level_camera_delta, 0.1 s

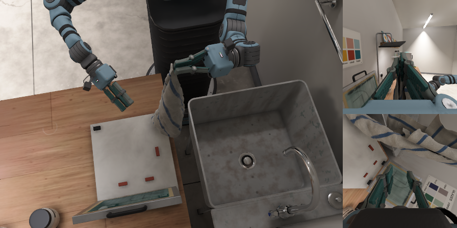R -173 996 418, 65 41 -64, 53 -85 0, 35. L 14 721 402, -90 -27 -35, -36 -1 93, 2. Camera 1276, -1 94 35, 100 1 0

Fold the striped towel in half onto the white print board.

R512501509527501470500 L500500500500500500499
